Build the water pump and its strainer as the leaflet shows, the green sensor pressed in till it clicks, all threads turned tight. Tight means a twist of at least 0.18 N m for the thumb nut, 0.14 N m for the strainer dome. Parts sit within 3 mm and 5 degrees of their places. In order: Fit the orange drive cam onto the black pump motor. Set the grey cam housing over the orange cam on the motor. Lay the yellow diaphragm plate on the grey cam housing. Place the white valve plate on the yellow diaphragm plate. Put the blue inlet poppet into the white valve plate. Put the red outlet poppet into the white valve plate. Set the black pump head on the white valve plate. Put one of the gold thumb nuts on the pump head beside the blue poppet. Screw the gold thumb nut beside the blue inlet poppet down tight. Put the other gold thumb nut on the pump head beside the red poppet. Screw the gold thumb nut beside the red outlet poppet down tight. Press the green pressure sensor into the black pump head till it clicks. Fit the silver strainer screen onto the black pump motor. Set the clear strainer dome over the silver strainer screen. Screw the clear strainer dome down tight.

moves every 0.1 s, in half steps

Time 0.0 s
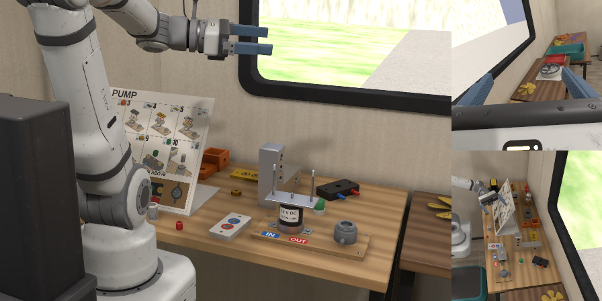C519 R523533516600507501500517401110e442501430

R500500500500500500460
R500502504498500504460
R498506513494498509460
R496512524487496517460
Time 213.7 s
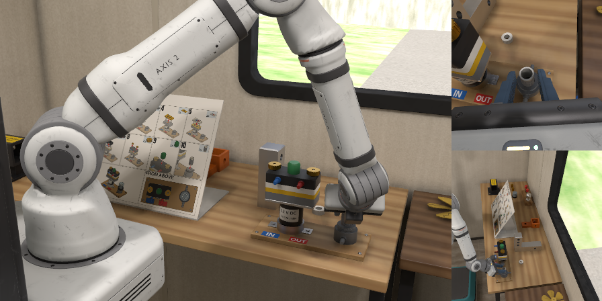C519 R568621500512563577599499485037e516503448

R501430460502498499500
R512404477502498496500
R516386495502498496500
R510378505501500495500
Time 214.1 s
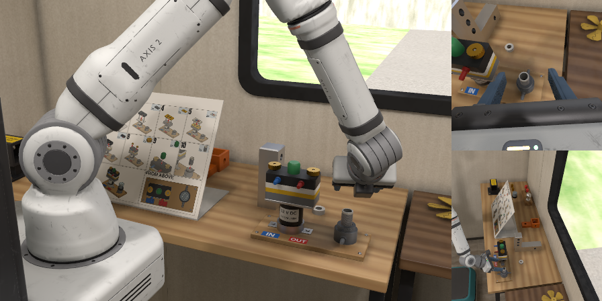C519 R569602494512561578599497486067e506492443

R499378514500500496500
R482380525498498497500
R465390538496498498500
R447406551493500500500
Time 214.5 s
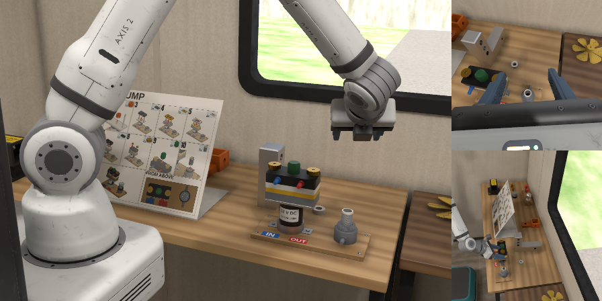C519 R566576499514562577599494487067e488479444

R431424560491500501500
R419442568491500501500
R413458572491500501500
R407470575493502500500
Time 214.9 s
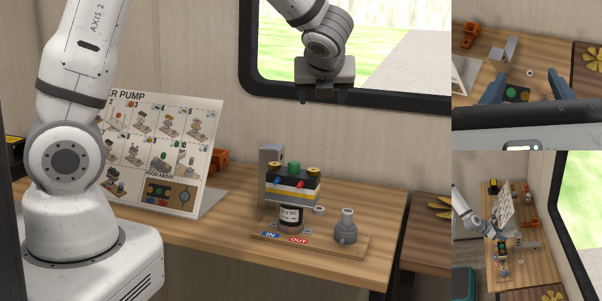C519 R549563514514568572599494487067e468470447

R406478576496502498500
R407482578498502497500
R411484580500504496500
R413486584501504495500
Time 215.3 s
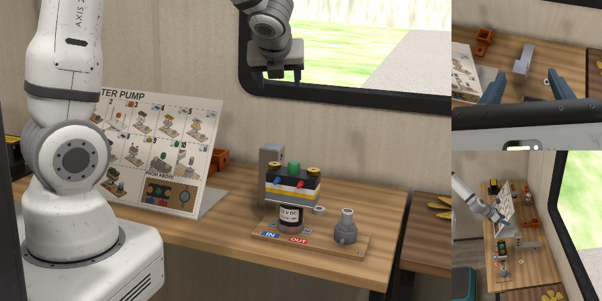C519 R529558531518569570598490484067e453467447

R415486587506504494500
R418486592508506493500
R422486594507508496500
R423486596507508496500
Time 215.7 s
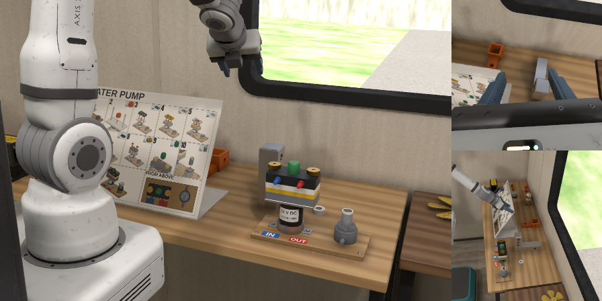C519 R510555551525565572597487479067e447467448

R424488595507508496500
R424492595506508499500
R424492595504508500500
R423494589503506501500
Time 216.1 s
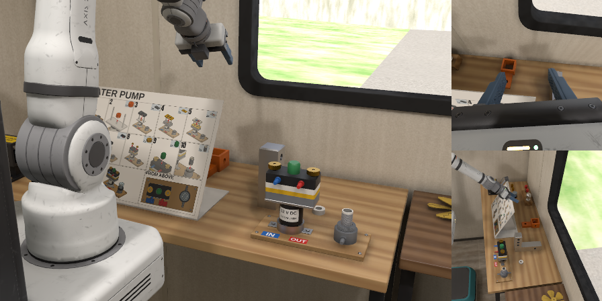C519 R493554572531562572595486472067e446468456

R422496583503504501500
R419496582503504501500
R417498583502506503500
R412500582502504503500
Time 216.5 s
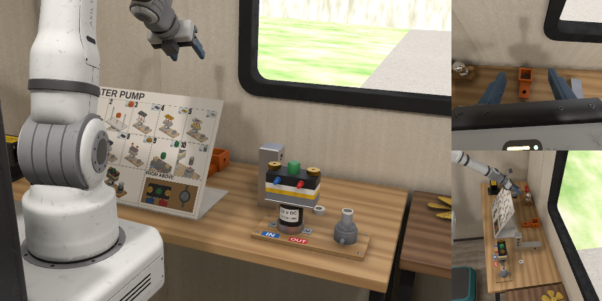C519 R475553590533561572594488467067e444471468

R409502577504502502500
R406502573505504501500
R404504570505504501500
R402508566504502502500
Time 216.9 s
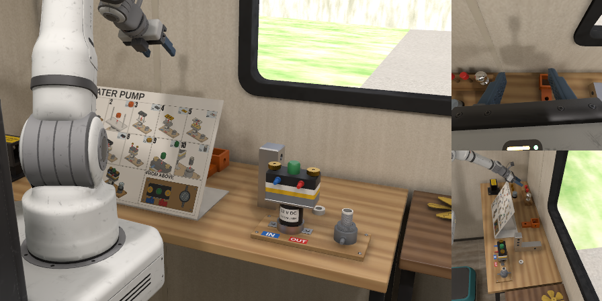C519 R454554607535559573593490464067e437476482

R400510563505502504500
R397514558507502503500
R397522553507502503500
R396530549507502503500
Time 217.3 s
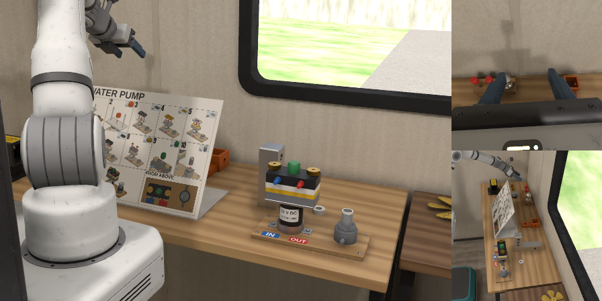C519 R432558619535558574592494462067e428483494

R396536545507502503500
R397544539
R400554532504502502500
R407562528507502503500
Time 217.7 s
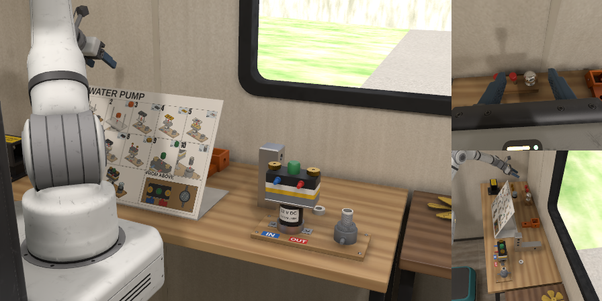C519 R409567628535556575592497460067e416495504

R413574522507500503500
R420584518505500501500
R430594512505500501500
R442602505
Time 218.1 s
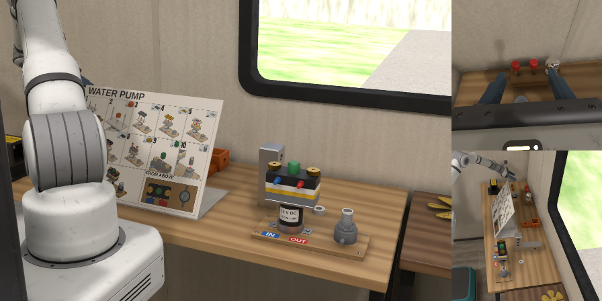C519 R392586632535553577591500459067e405509513

R456604501
R470602497
R481596493
R489582490498498501500
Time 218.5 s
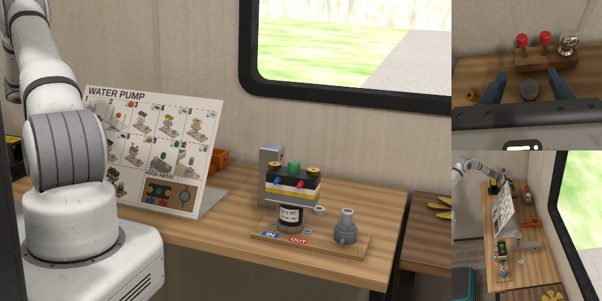C519 R384608632534553578591500459067e398523519

R495568489
R499556491498498501500
R500538493
R502516496
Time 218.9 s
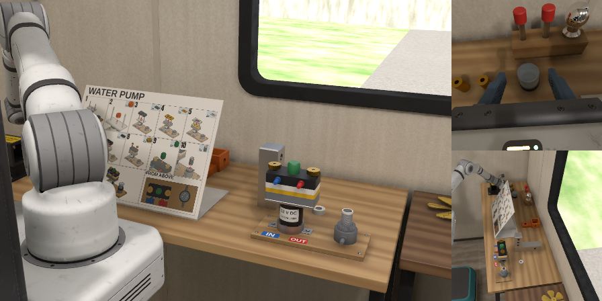C519 R384620630533554577592500460067e397529521

R502502499
hold
hold
R502510508
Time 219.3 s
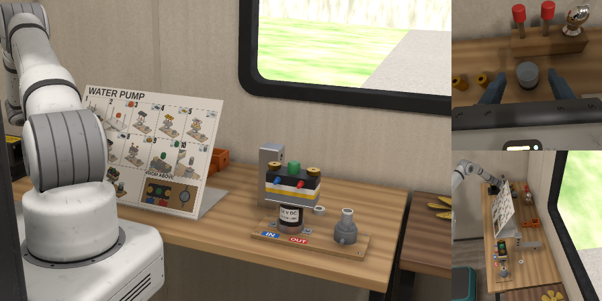C519 R384621630533554577592500461067e397529521

R507520515
R508530521
R509532523
R508530521
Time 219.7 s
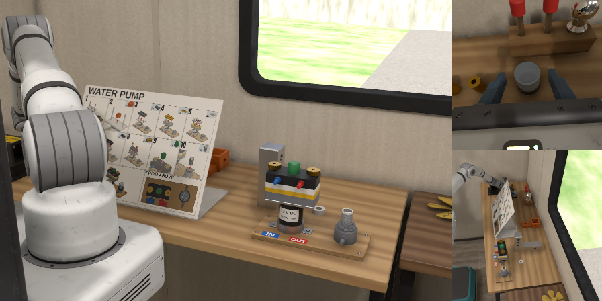C519 R386628635533554577592500460067e397536524

R507526519
R508522516
R507518512
R505514509
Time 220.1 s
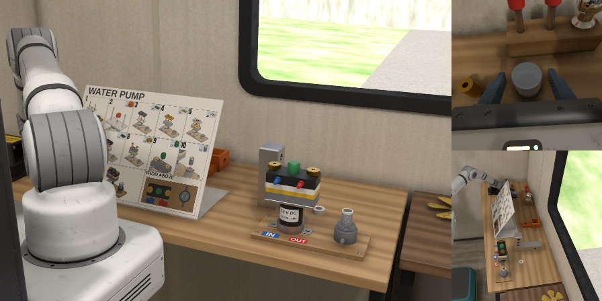C519 R387632638533554577592500460067e398542526

R502510508
hold
hold
R500498500
hold
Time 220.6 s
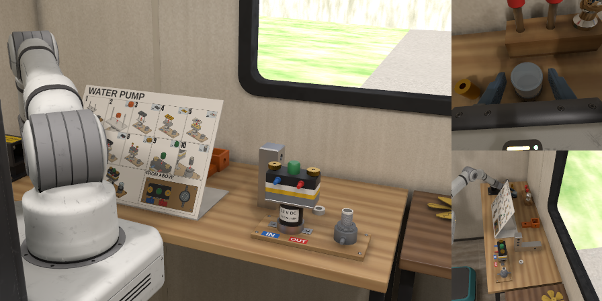C519 R388633639533554577592500461067e398544527

R500500500500500500468
hold
R500498500
hold
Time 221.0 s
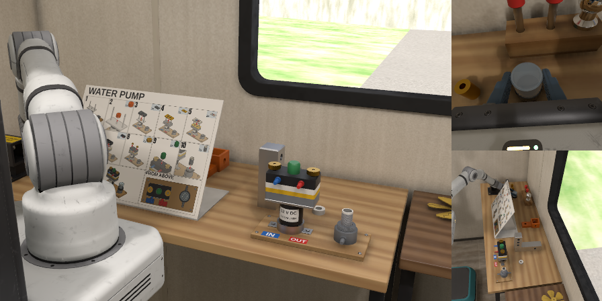C519 R388633639533554577592500461046e398544527

hold
hold
R500496500
R500484500
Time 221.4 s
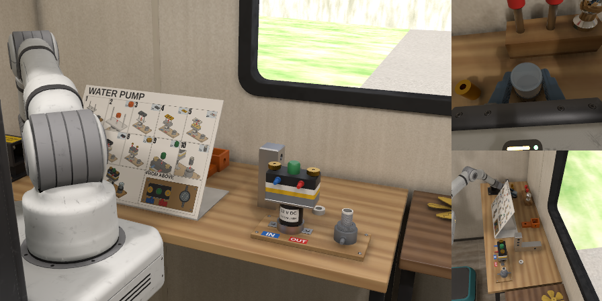C519 R388633639533554577592500461045e398544527

R500468500
R500448500
R499430503
R497408511503502501500
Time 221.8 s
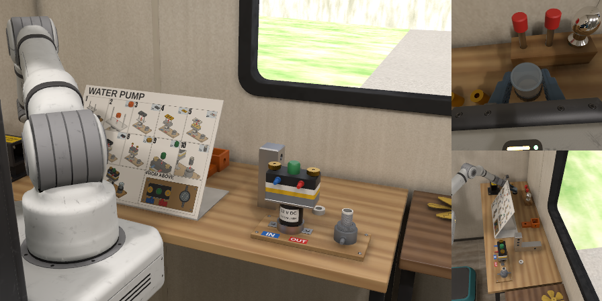C519 R387620640533554577592500460045e399536525

R497392518505502501500
R497380518507502500500
R502376515507502500500
R509374511505502501500
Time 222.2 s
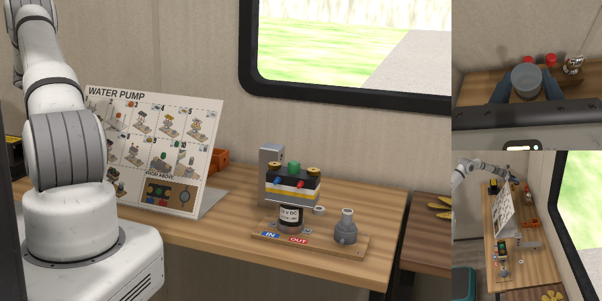C519 R387594643534550580591503459045e401525521

R520376506504502502500
R533380501
R546386495
R561394489498502501500
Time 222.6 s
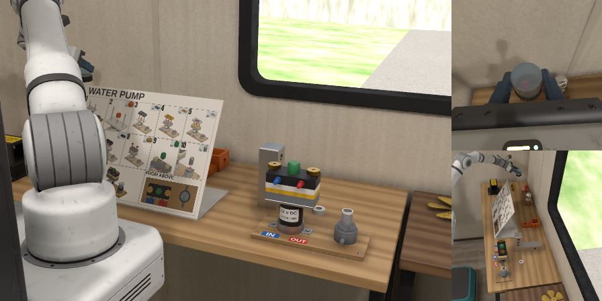C519 R396568643534550580591504459045e407511515

R575404480496502500500
R589420474495500499500
R600434468493500500500
R605448462493500500500
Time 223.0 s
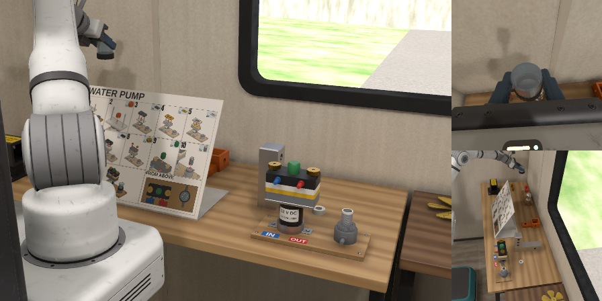C519 R416552637534553577591502458045e418496507

R610458457492500498500
R609468452492500498500
R609472448493500500500
R610478442
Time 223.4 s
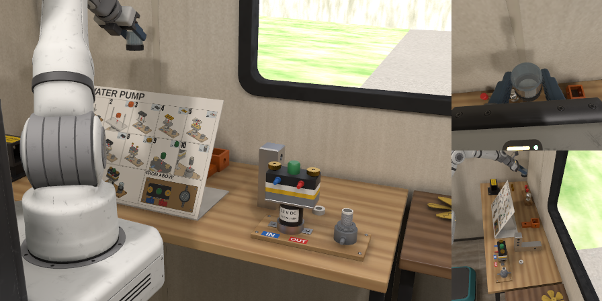C519 R440545626534557575591499459045e430485496

R608482439496502500500
R607486437495502499500
R605488434
R603488430499500498500
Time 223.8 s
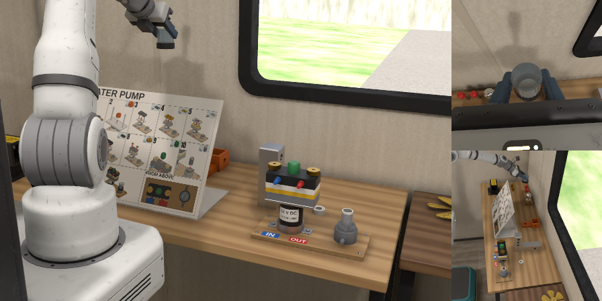C519 R464542612535558573591498458045e439477483

R601486427
R600488425503500498500
R597488425
R594488420505500497500
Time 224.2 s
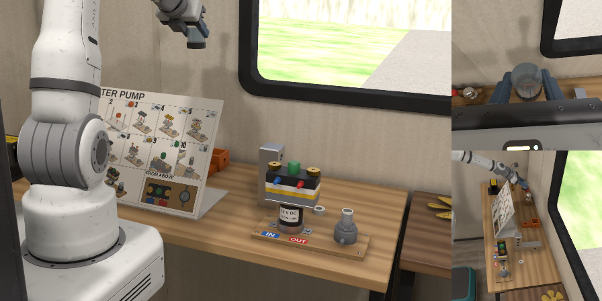C519 R485539596535556575591498459045e445471470

R592486416507500496500
R588486414507500496500
R584488411507500496500
R579492407507498496500
